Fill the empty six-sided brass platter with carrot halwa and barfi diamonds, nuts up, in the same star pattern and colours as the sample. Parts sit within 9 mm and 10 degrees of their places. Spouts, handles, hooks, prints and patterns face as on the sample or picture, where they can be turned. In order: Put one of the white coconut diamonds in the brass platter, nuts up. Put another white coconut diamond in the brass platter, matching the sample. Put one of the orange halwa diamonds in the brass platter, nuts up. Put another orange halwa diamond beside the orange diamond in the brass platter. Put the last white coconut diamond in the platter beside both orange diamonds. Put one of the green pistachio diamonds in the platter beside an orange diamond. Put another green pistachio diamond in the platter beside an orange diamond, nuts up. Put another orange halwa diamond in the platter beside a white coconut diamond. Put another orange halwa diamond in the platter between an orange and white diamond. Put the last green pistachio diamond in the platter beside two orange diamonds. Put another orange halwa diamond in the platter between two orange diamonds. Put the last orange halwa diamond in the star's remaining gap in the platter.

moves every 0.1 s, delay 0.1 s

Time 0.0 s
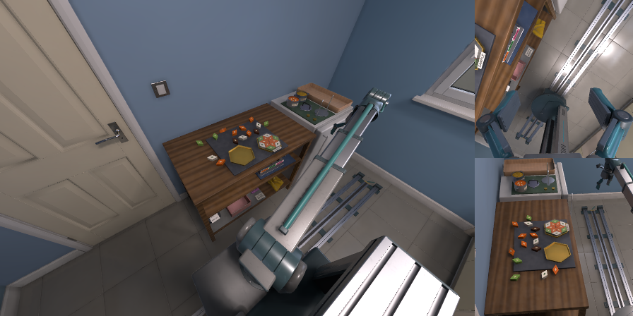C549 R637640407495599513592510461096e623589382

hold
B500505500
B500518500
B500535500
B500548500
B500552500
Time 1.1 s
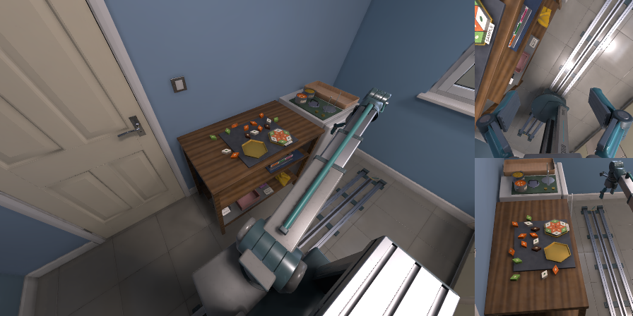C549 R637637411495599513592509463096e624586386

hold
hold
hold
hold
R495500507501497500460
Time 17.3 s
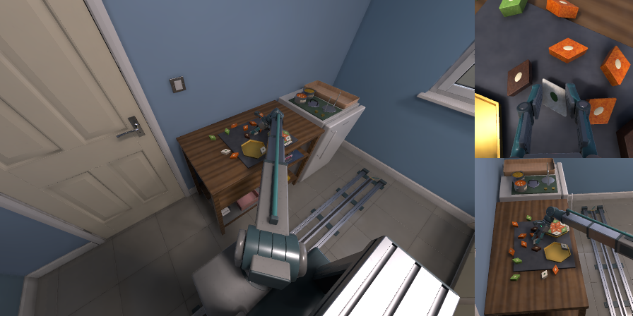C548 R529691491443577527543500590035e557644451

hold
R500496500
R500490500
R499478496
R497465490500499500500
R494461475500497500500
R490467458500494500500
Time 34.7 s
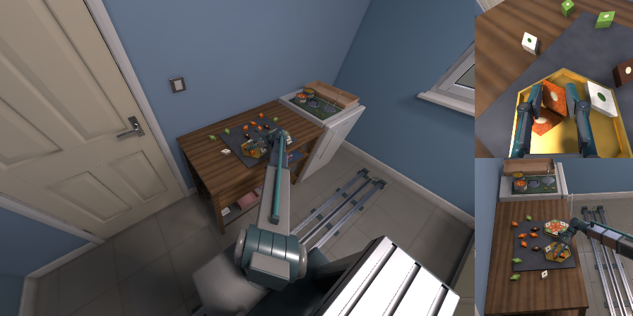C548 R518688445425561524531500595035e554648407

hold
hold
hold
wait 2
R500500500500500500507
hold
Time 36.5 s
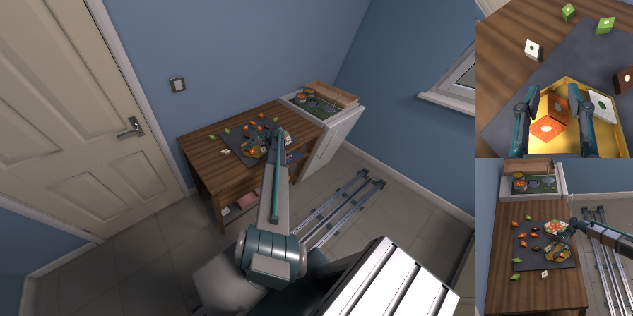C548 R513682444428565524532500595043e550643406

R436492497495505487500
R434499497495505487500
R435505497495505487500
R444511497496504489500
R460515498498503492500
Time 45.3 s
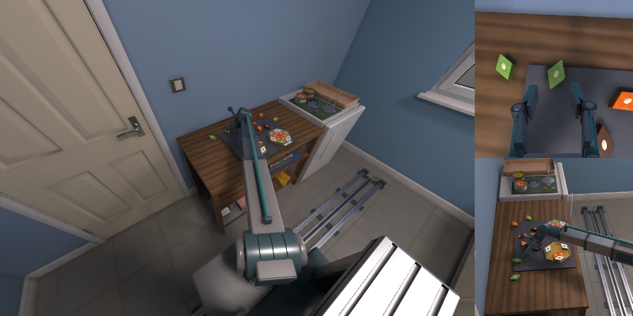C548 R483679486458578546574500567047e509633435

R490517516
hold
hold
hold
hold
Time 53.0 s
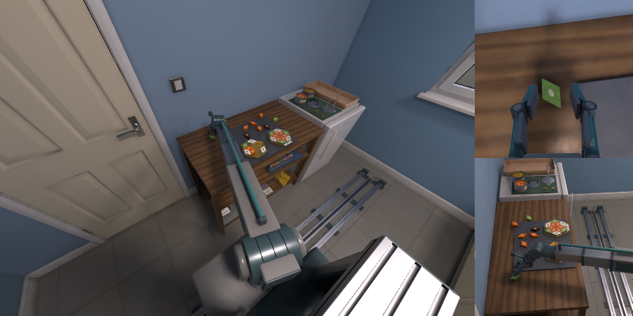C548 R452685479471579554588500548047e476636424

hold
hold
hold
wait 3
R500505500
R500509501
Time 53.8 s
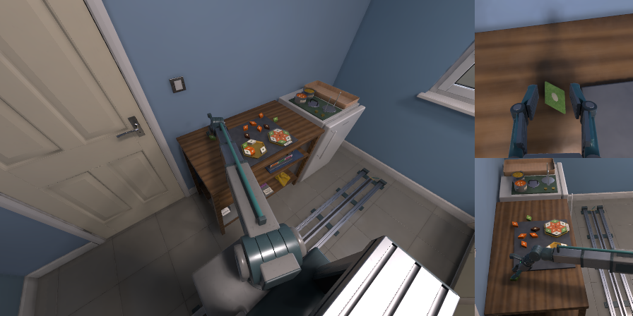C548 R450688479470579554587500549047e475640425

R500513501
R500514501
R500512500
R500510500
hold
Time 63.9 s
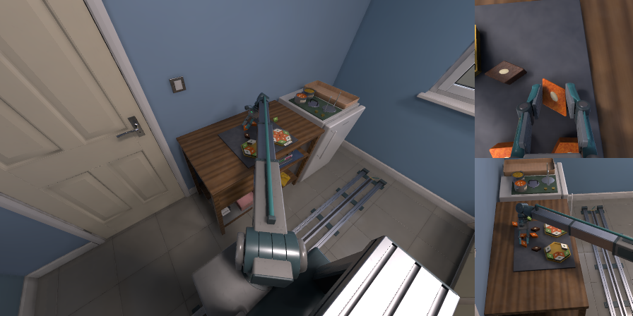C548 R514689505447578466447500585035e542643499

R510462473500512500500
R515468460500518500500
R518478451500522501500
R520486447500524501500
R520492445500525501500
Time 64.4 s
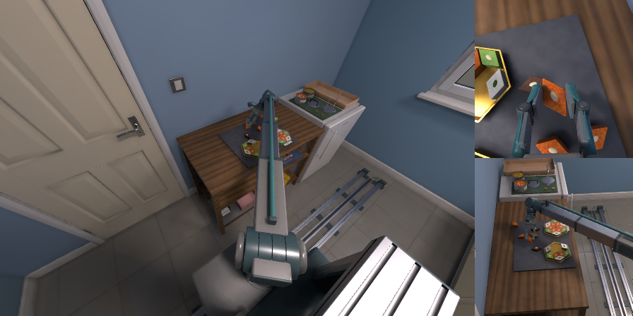C548 R519676492442578477464500593035e547632484

R521497445500525500500
R521499445500525500500
R522500445500525500500
R521501445500525500500
R521503445500525500500
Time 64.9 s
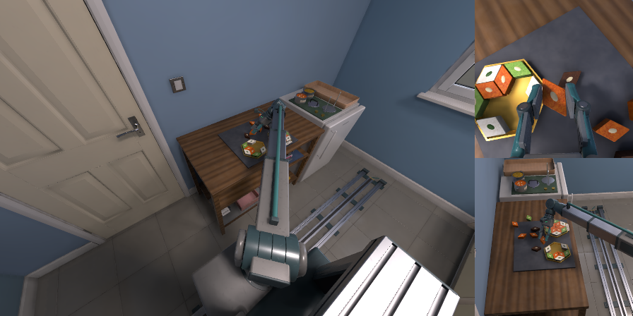C548 R527675471437578498497500600035e557630451

R520507445499524500500
R519512448499523500500
R515516459500518500500
R511517472500513500500
R506514485
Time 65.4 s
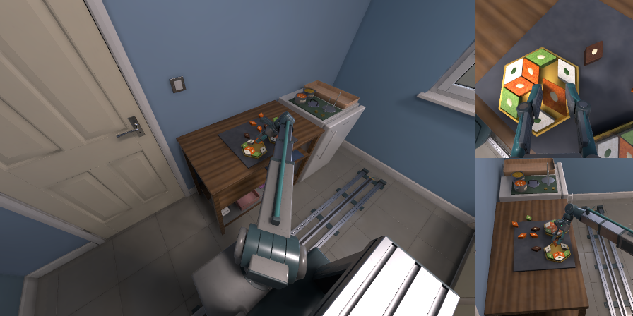C548 R534679452439577517527500596035e561633421

R503509493
hold
hold
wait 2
R500503500
R500507500
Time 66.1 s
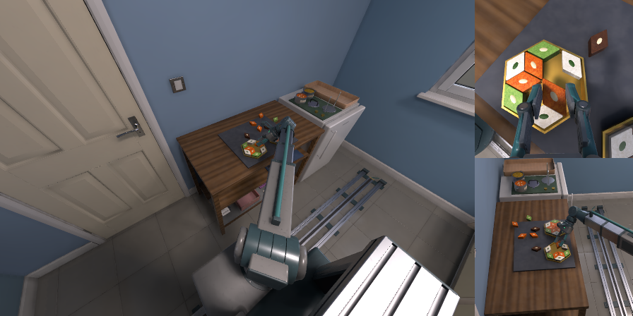C548 R535682449440578519531501595035e562636415

R500512500
R500515500
R501516499
R501516499
R501512499
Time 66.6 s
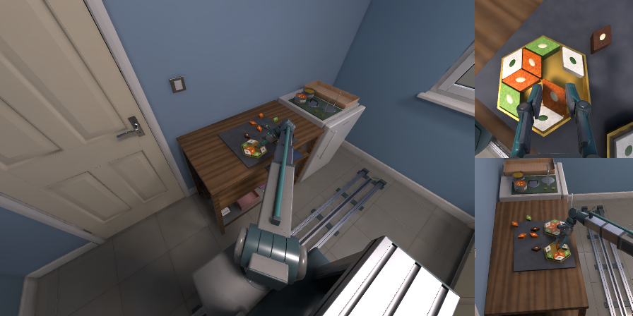C548 R535686449440578519531501595035e562639415

R501509499
hold
hold
R500501500
hold
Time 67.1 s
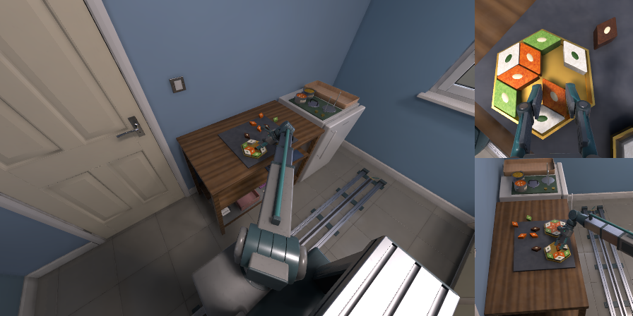C548 R536689449440578519531500595035e562642414

hold
R500500500500499500507
hold
hold
hold
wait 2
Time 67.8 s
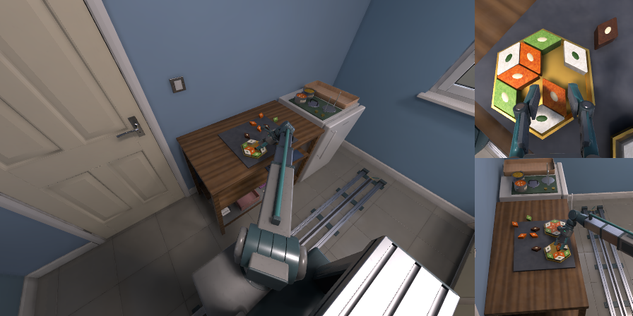C548 R536689449440578518530500595042e563642415

R500496500
R500490500
R501481507500503500500
R502472519500507500500
R503470536500513500505
R505474552500518500500
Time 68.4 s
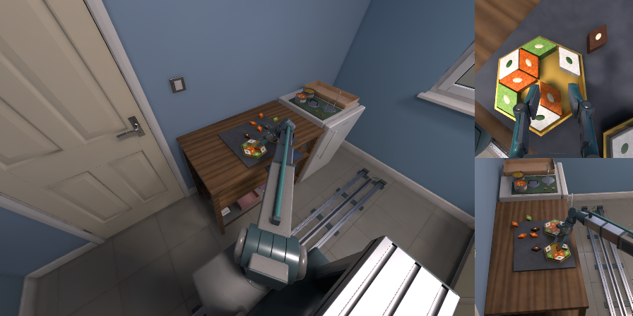C548 R536684452440578521534501594042e562638416

R506483564500522500500
R507490570500524500500
R507496573501525500500
R508499574501526500500
R508503573501526500500
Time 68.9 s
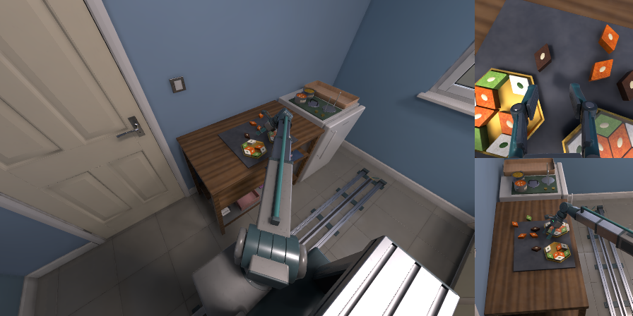C548 R538678476449578537559501581047e561632430

R507509571501525500500
R506514561501521500500
R505519545500516499500
R503517527500510499500
R501512513
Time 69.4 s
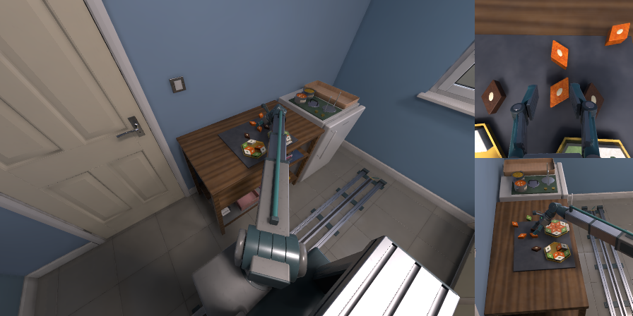C548 R541682500462578550580500560047e558635447

hold
hold
hold
R500505500
R501510501500499500500
R501515501
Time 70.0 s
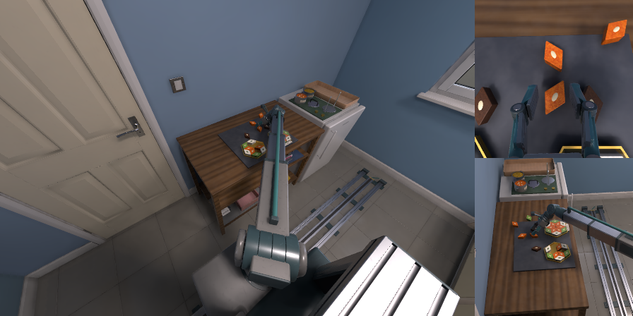C548 R541685502464578551582500558047e556638449

R501517501
R500515500
R500511500
R500506500
hold
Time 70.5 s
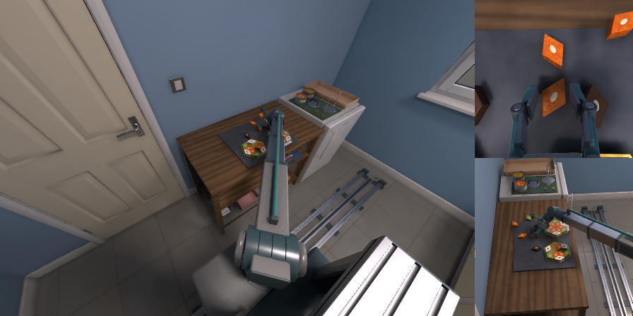C548 R541690503463578551581500559047e557643450

hold
hold
R500500500500500500487
hold
hold
hold
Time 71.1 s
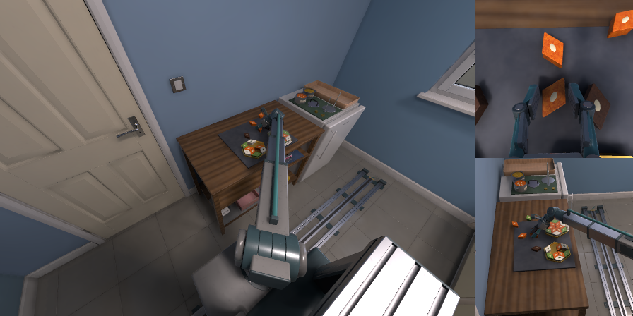C548 R541691503463578551581500559039e557644450

R500499500
R500494500
R500486499
R498473493500502500500
R496463485500504500500
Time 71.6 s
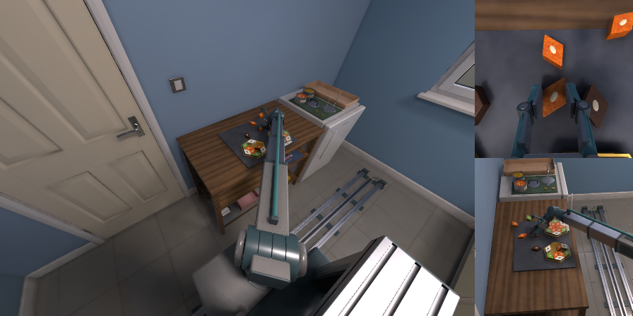C548 R541689503463578551581500559035e557642450

R492463469500508500500
R488469453500512500500
R485479441500515500500
R483488434500516500500
R482494432500517500500
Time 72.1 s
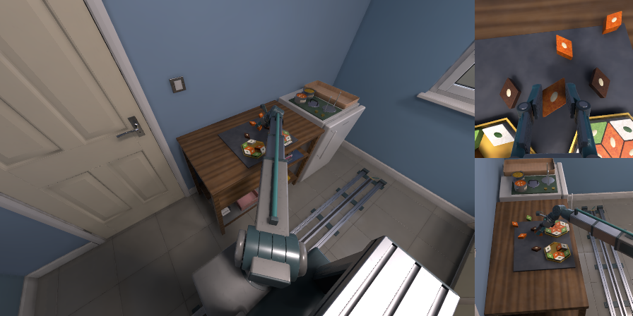C548 R538677488470578555588500547035e551632435

R482500432500517500500
R483505433500517500500
R484510437500516500500
R487515450500513500500
R492517466500509500500
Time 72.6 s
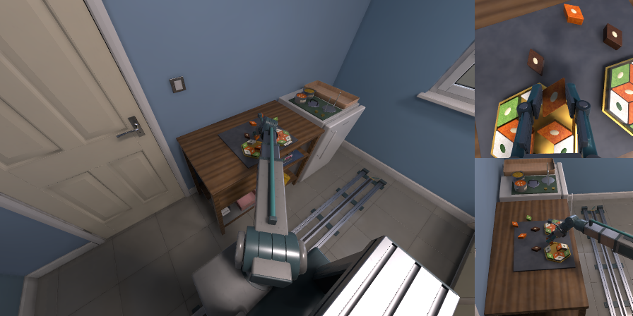C548 R531678463483578560596500527035e538631406

R495514482
hold
R499503497
hold
hold
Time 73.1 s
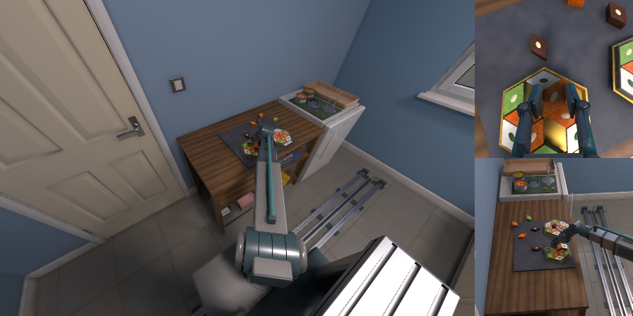C548 R529682456487578561598500521035e534635396

hold
R500504500
R500507501
R500510501
R500510501
R500511500
R500511500
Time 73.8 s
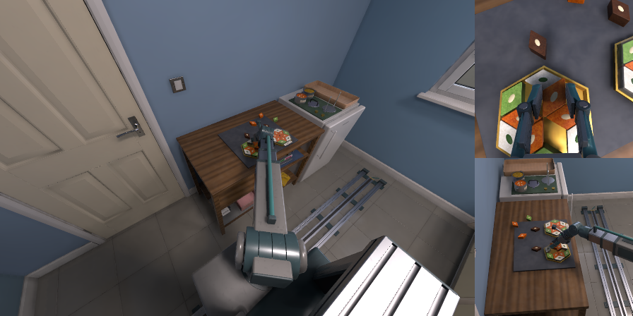C548 R529684456487578561598500521035e534637397

R500512500
R500511500
R500510500
R500507500
R500504500
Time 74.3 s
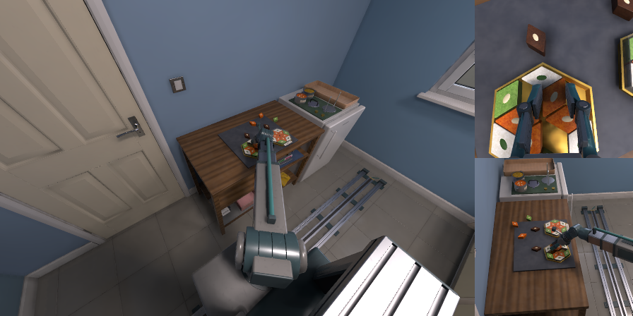C548 R529688456487578561598500521035e534641397

R500502500
hold
hold
R500500500500500500507
hold
hold
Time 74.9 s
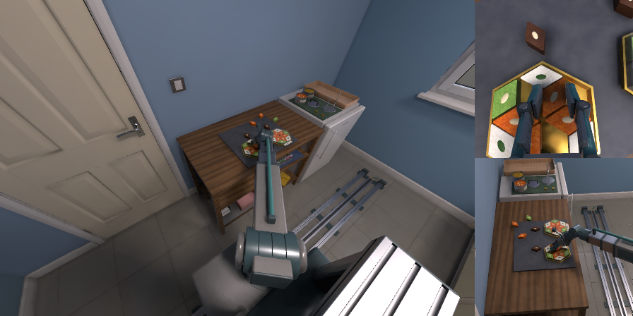C548 R529690456487578561598500521035e534641397

hold
R500499500
R500493500
R501485502
R506474510500501500500
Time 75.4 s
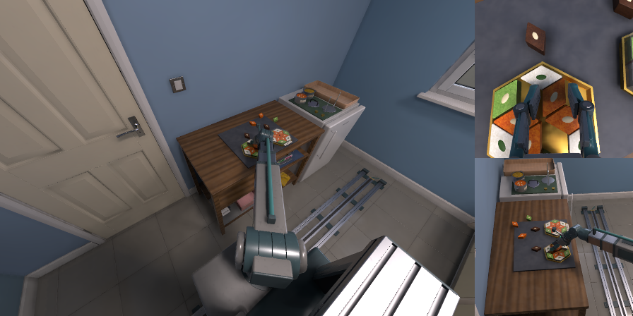C548 R529689456487578561598500521042e534641397

R513467520500502500505
R522468535501504500500
R529475548501505500500
R534484557501505500500
R537491561501505500500
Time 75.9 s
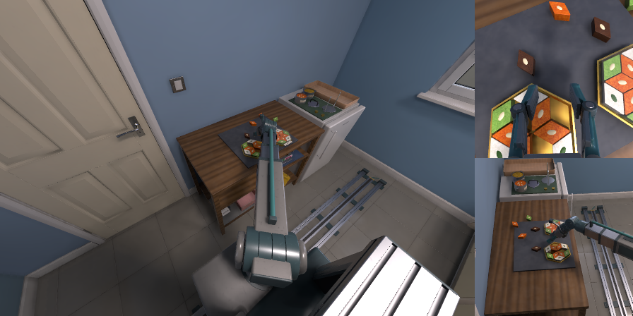C548 R536678467489578562598500517047e537633405

R538496562501506500500
R538498562501506500500
R538499562501506500500
R539500562501506500500
R539500563501506500500
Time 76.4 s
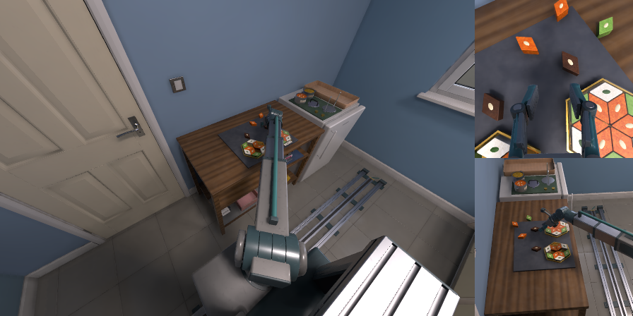C548 R550676491494577563600500510047e548631428

R538500563501506500500
R538500563501506500500
R538500562502506500500
R538502562502506500500
R537506561501506500500
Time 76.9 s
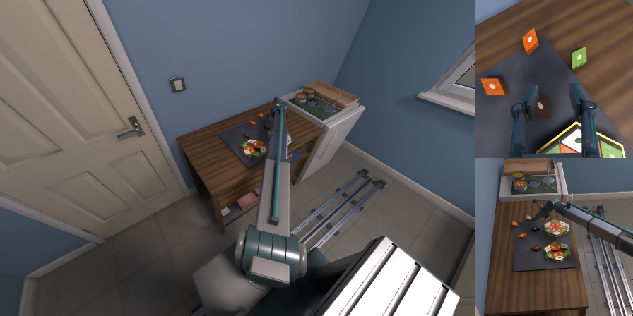C548 R565676515499576565600500502047e559632452

R536515558501506500500
R533524553501505500500
R524529539
R515529525
R507521512
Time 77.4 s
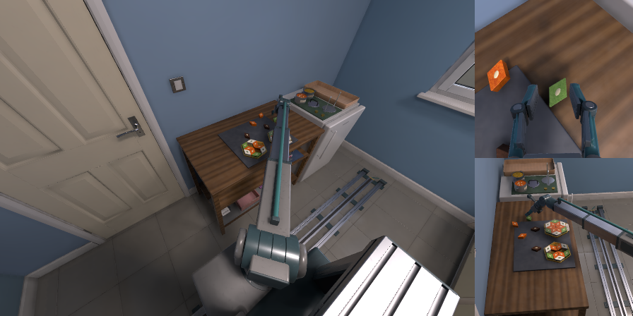C548 R578683535503576565600500496047e569637473

R503511504500501500500
R501504501
hold
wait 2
R500505501
R500510501500499500500
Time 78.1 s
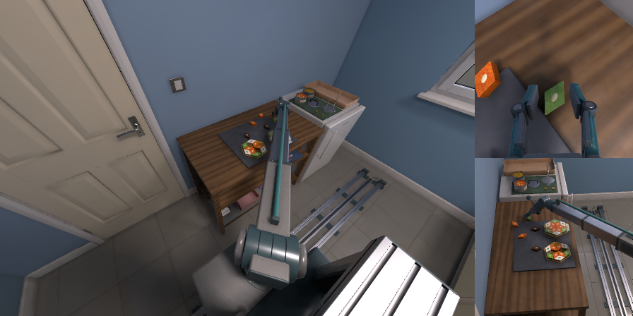C548 R579688537503576565600500495047e571642476

R500513501
R500513500
R500511500
R500508500
R500505500
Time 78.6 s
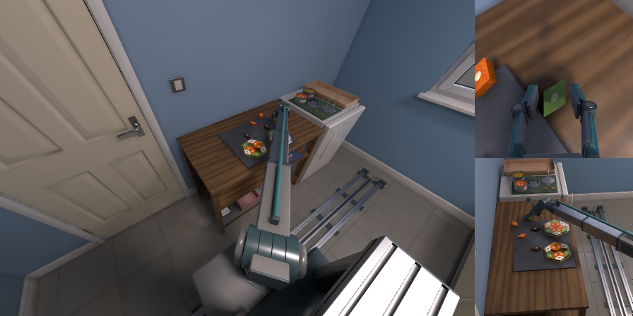C548 R579692537503576565600500495047e571646476

hold
R500501500
hold
hold
R500500500500500500487
hold
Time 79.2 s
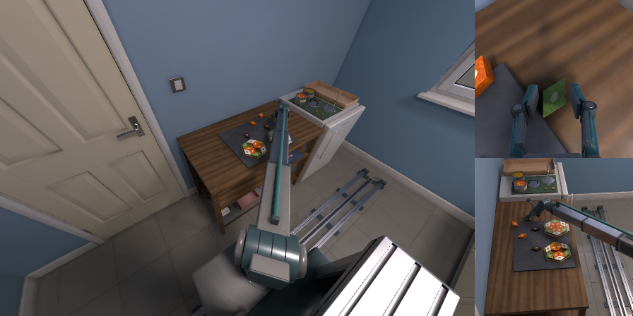C548 R579693538503576565600500495047e571647476

hold
hold
R500496500
R500489500
R499477499
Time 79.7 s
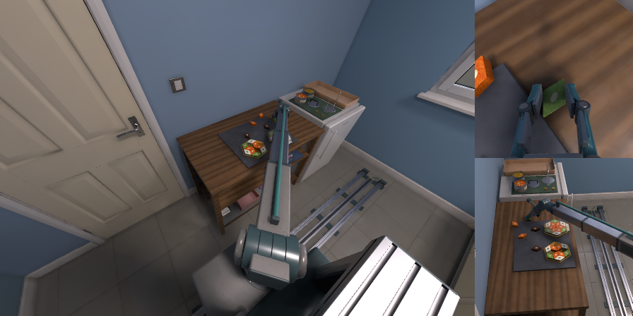C548 R579693538503576565600500495035e571647476

R498462496500498500500
R493456486500493500500
R486458471500486500500
R479467458500480500500
R475478450500477500500
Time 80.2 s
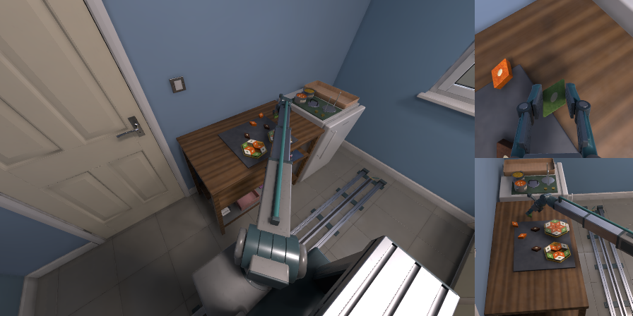C548 R576679533497576565600500504035e571636473

R473486447500475500500
R473493446500474500500
R472497446500474500500
R472499446500474500500
R472500446500474500500
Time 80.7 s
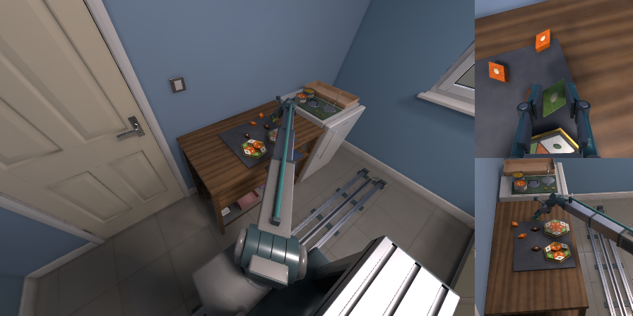C548 R566674512477576561593500536035e572630455

R472500445500474501500
R473500445500474501500
R473500445500474501500
R472500446500474500500
R472500446500474500500
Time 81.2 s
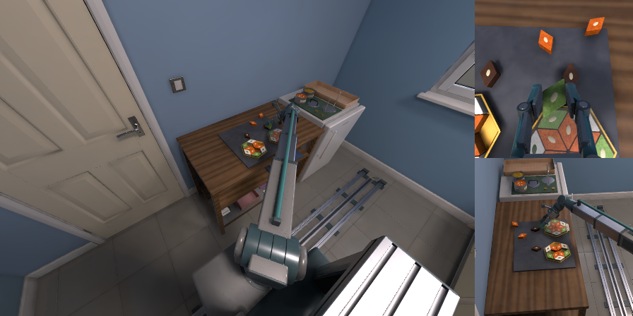C548 R555674491457575550576500565035e572630440

R472501446500474500500
R472502445499473500500
R473505446499474500500
R473508447499474500500
R476513453500478501500
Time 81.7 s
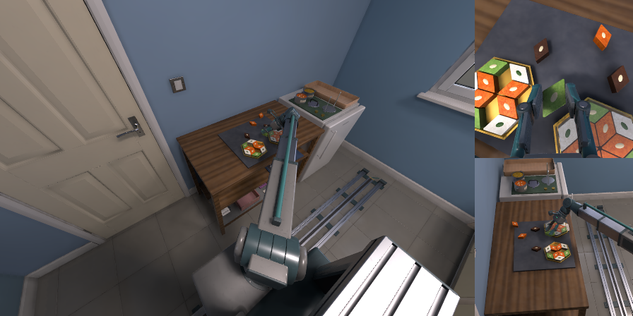C548 R545675470443576532549500587035e570631429

R482517464500483501500
R488517477500489501500
R494512488
R497506495499497500500
hold
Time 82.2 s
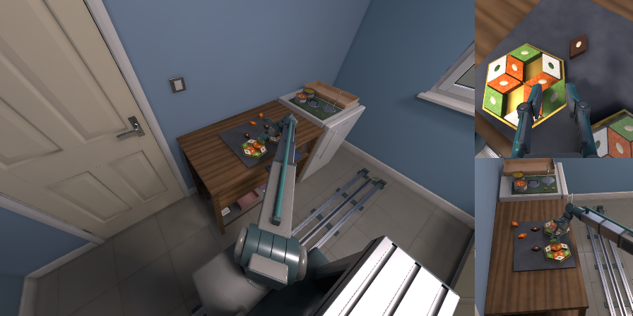C548 R539681458437575520531500595035e567636423

hold
hold
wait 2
R501504500
R501507499
R501512499
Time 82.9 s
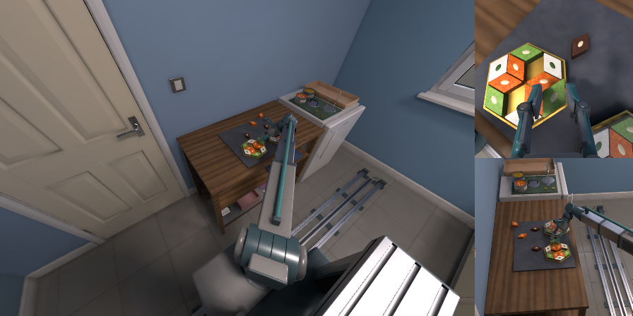C548 R539681458437576520531501595035e566636423

R500515499
R499515499
R498513499
R498509499
R499506499
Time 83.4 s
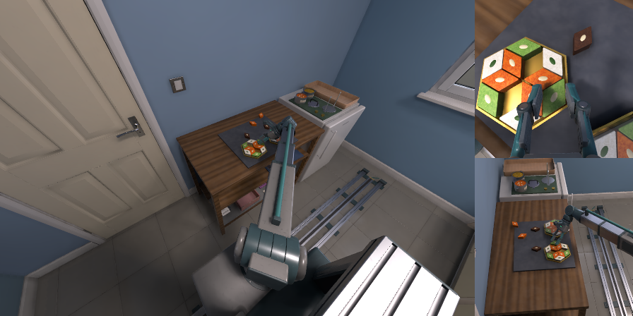C548 R539686458437575520531501595035e566640423

hold
R500502500
hold
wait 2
R500500500500500500507
hold
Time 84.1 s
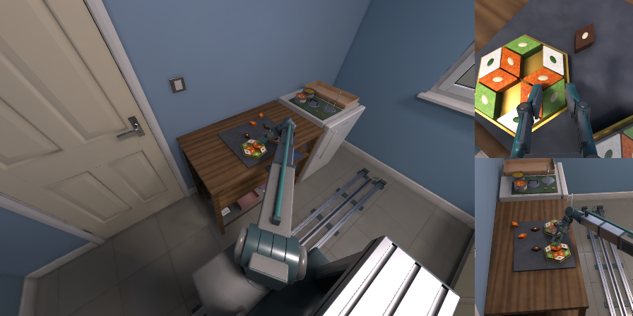C548 R538688458437576520531501595035e566642423

hold
hold
hold
hold
R500496500
R500489500
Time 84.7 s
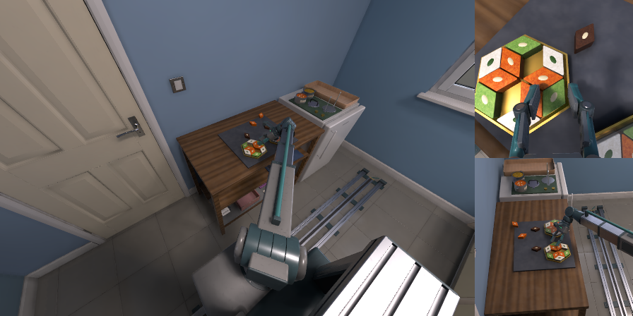C548 R538688458437576520531501595042e566642423

R501479508500502500500
R503471522500507500500
R505471540500512500505
R506477556500517500500
R508485567501520500500
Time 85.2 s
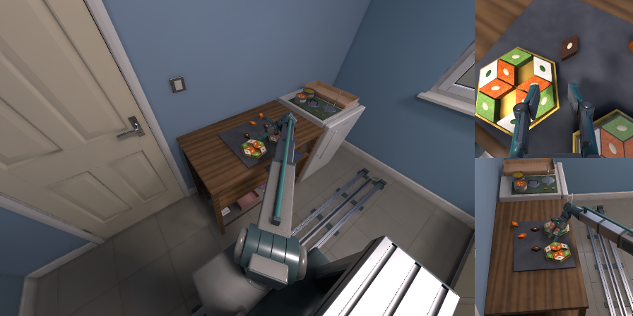C548 R539679465439576524538501593043e566635426

R508492572501522500500
R508496575501523500500
R508498575500524500500
R509499576500524500500
R509499576501524500500
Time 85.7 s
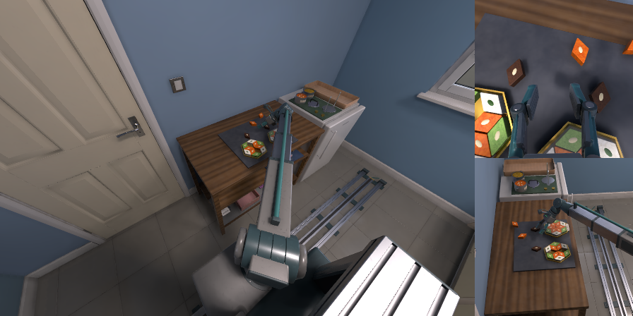C548 R542676493449576541563501578047e565632443

R509499576501524500500
R508499575501523500500
R509500575501523500500
R509502575501523499500
R508506574500523499500
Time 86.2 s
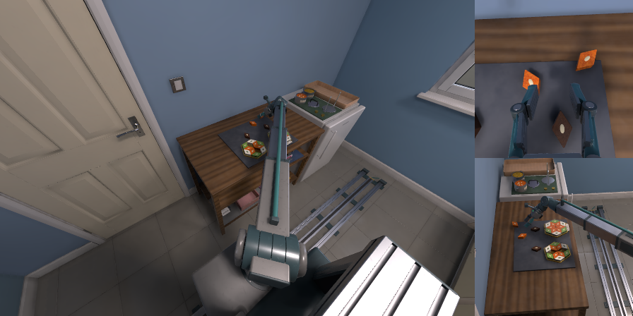C548 R546676522464576555584501555047e561632464

R508512572500523500500
R507518562501520500500
R505522545501514500500
R503520527501509500500
R502514513
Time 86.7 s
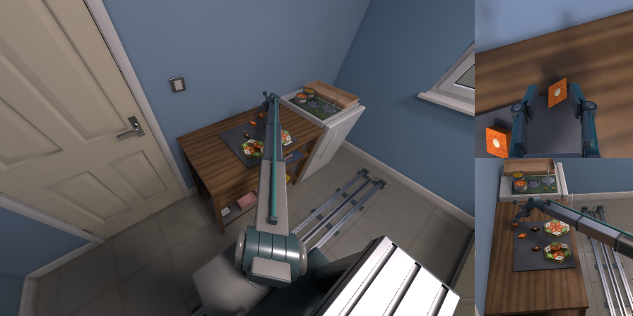C548 R548682546479576562595500531047e556636485

hold
hold
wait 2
R500505499
R500510499
R500513499
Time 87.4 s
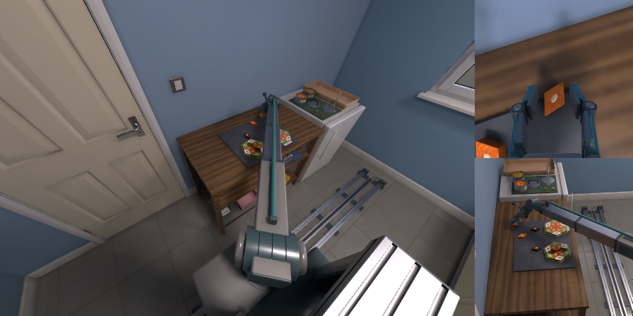C548 R549685548481575563596500528047e555640488

R500513500
R500510500
R500508500
R500506500
hold
